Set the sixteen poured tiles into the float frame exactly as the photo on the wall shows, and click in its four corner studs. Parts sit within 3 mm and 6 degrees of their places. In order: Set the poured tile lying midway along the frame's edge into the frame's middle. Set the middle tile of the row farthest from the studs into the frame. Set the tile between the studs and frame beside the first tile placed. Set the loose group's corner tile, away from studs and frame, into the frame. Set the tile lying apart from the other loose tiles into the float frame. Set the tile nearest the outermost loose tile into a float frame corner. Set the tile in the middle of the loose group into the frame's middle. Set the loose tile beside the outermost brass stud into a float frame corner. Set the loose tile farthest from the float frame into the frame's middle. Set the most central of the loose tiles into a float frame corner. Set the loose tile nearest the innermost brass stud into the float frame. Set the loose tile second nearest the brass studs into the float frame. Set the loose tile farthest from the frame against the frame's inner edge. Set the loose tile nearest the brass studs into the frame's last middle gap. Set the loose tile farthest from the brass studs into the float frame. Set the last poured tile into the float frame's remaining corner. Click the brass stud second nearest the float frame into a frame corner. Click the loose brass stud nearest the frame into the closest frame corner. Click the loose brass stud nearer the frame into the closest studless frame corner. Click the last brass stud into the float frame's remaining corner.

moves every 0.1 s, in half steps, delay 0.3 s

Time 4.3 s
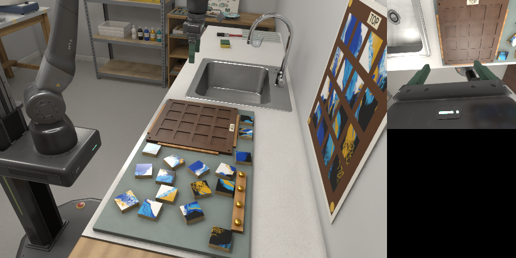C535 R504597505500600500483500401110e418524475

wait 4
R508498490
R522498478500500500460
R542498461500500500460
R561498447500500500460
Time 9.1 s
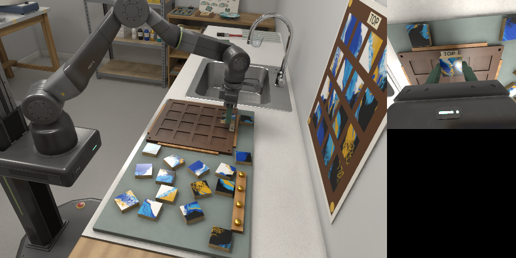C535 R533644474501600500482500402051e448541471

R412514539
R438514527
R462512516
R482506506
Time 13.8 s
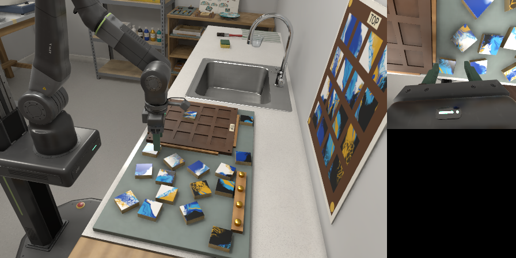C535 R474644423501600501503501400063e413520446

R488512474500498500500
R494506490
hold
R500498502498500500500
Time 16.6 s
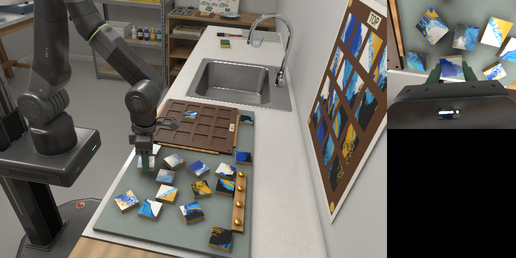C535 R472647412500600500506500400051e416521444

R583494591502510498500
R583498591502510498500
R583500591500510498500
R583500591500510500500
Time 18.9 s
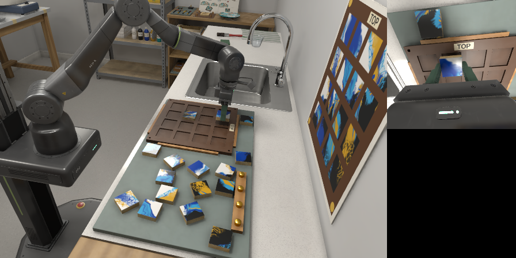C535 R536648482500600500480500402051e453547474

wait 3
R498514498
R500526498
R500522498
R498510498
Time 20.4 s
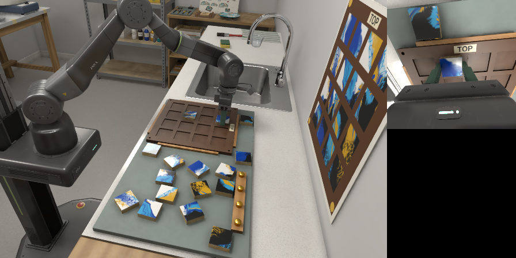C535 R536654481500600501480500402051e455550475

R498500498500500500506
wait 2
R496490500
R496478500
R500466490
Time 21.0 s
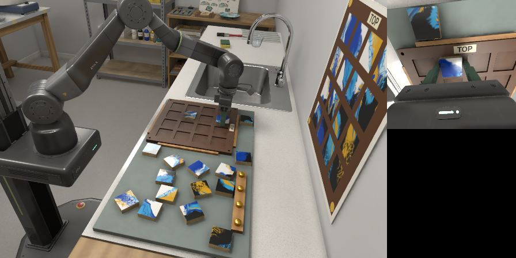C535 R536654481500600500480500402061e456550474

R504462474500498500500
R511466448500498500506
R517474418500496500500
R523480394500496500500
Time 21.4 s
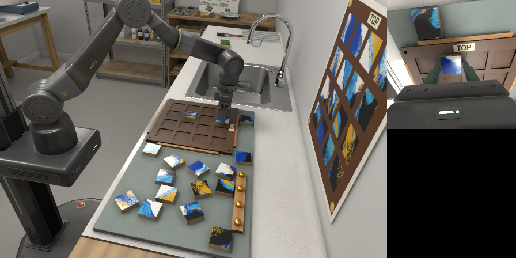C535 R537649480500600500481500402057e454548473

R525488386500496500500
R525498386500496500500
R525504386500496500500
R523508392498494498500
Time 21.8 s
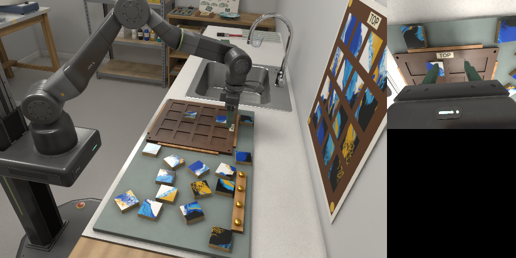C535 R541644461500600500483500401063e457549463

R519514402
R515516426500498500500
R511516452500498500500
R504510474
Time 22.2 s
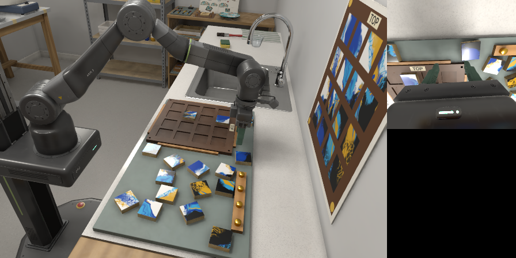C535 R547645437500600500487500401063e462554451

hold
R498498500
hold
hold
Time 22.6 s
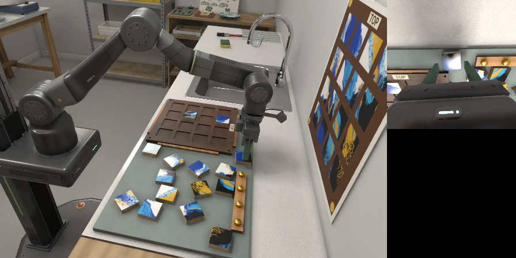C535 R549648427500600500488500401063e465557448

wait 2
R498498502
hold
R498498502
hold
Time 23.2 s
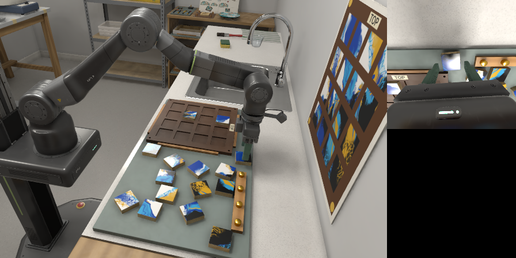C535 R549648427500600500488500401063e465557448

hold
R498518500
R498534500
R498534500
R498524500500500500477
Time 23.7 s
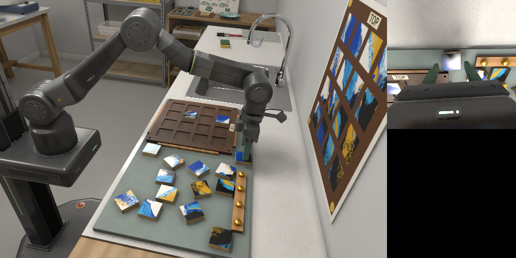C535 R549650427500600500488500401063e465558448

hold
R498500500
R498498500
hold
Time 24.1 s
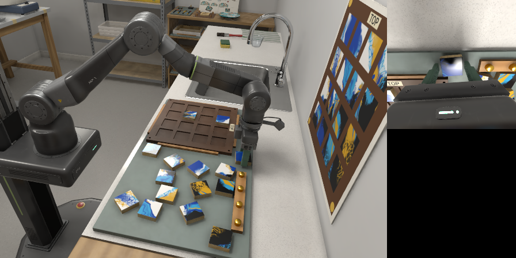C535 R549656427500600500488500401063e467560448

hold
R498496500
R498486500
R496474502
R486462512
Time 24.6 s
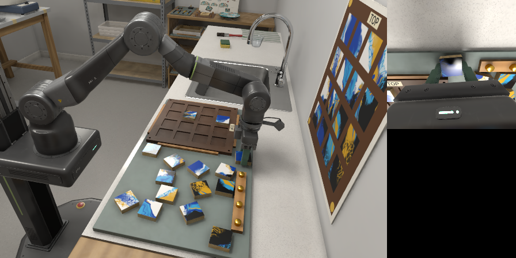C535 R549656428500600500488500401051e467560448

R470456528
R445458553500502500500
R423468577
R411478589500502500500
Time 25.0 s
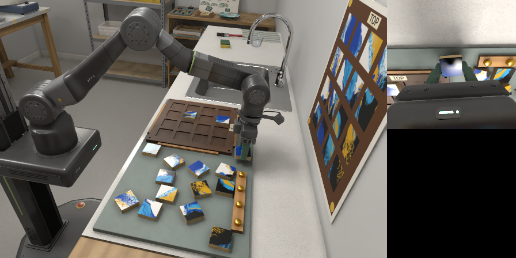C535 R545647432500600500488500401051e462554450

R407488591500504500500
R407494591500504502500
R407498591502504502500
R407498591
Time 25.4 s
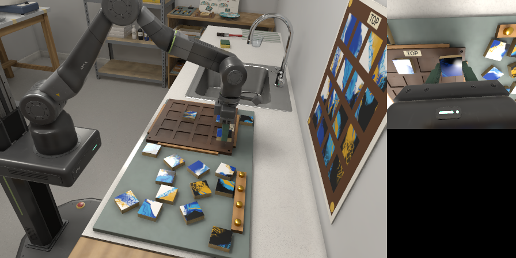C535 R528643449501600500486500401051e447539458

R407498591500502500500
R407500591500504500500
R409506589
R419510579502502502500
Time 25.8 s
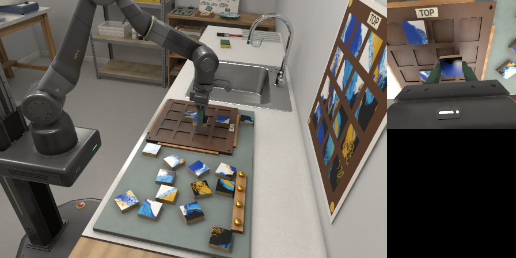C535 R508643470500600500484500401051e433530467

R429514567500504502500
R449516547
R470514528
R488508512502500500500
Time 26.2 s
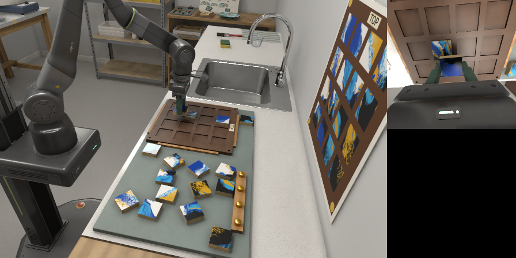C535 R490646488500600499481499402051e422526473

hold
R498498498
hold
hold
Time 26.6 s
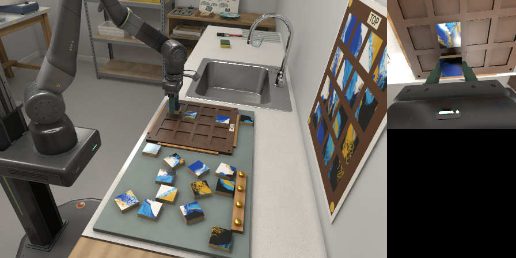C535 R486648492500600500481500402051e421525475

hold
hold
R498500496
hold
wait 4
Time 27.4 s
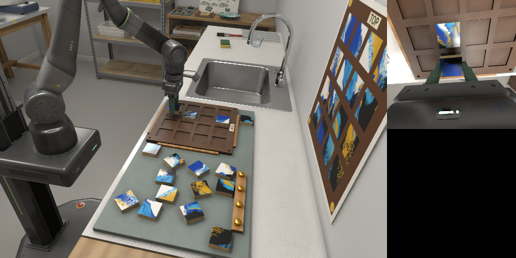C535 R486648491500600500481500402051e421525475

hold
R500512500
R500524500
R498522500
R498510498
R498504498
R498504498
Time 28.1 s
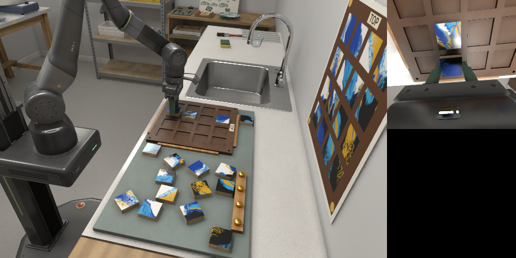C535 R486652491500600500481500402051e423527476

R498506498
R498504498
R498502500
hold
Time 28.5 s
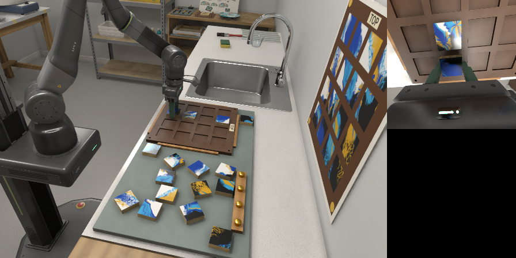C535 R486653491500600500481500402051e424527477

hold
hold
R500500498500500500510
R500500498500500500506
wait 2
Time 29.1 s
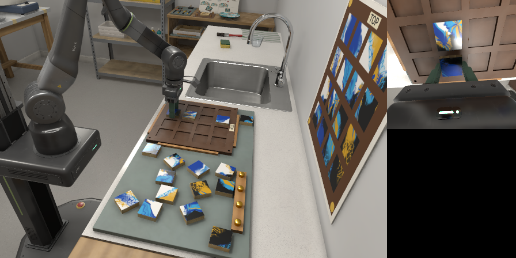C535 R486654491500600500481500402051e424528477

R496490498
R496478498
R496468490500502500500
R494464474500504500500
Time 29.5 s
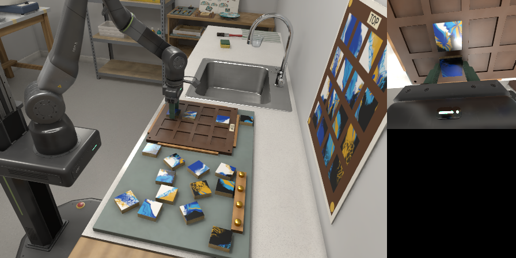C535 R486653491500600500481500402057e424527477

R487466444500510500506
R477472408500516500500
R471480386500520500500
R469490378500522500500
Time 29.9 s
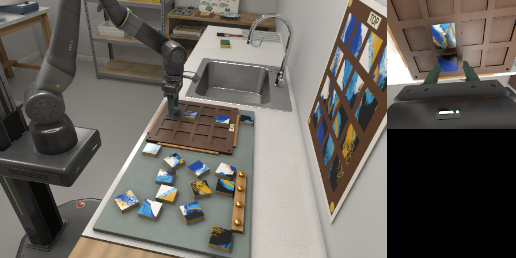C535 R485646485500600500477500403057e419524472

R471496376500524500500
R472498374498524500500
R470500374498522500500
R470500374498522500500
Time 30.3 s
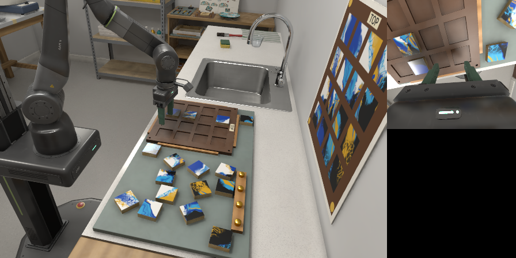C535 R479643459500600501461501408063e413520460

R472500374498522500500
R472500374498522500500
R472500374498524500500
R472500374498524500500
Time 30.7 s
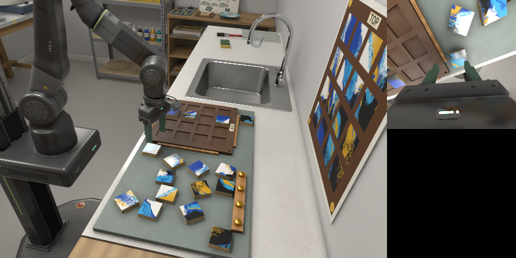C535 R472643431500600501446501416063e410519451

R472502374498522500500
R470506374498522500500
R473510382498522500500
R475516394498520502500
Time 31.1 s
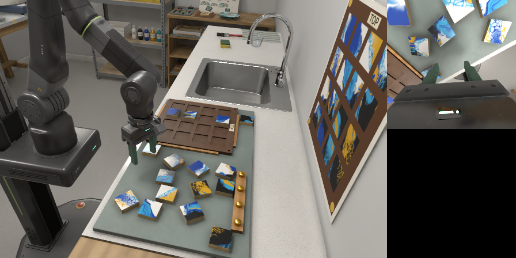C535 R466644403500600501432501427063e411520440

R481518418498514502500
R489516446498510500500
R494512472
hold
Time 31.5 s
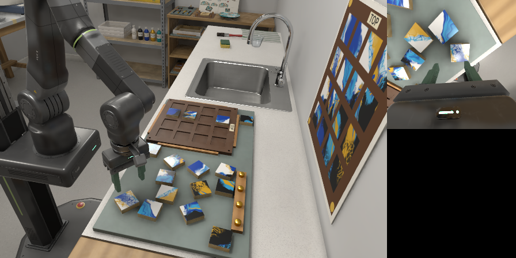C535 R461647380500600501422500438063e415524429

R498500500
hold
hold
hold
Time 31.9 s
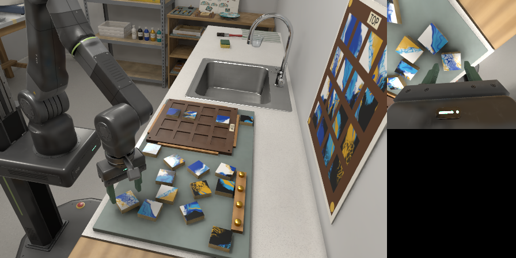C535 R460648377500600500421500439063e417525426

hold
R500498504
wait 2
R498500502
hold
R498502502
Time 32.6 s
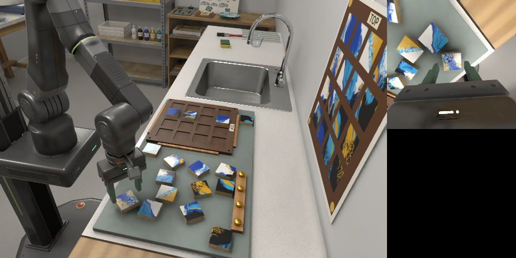C535 R460648377500600500421500439063e417525426

R498516502
R498532500
R498532500
R498524500500500500477
R498512502
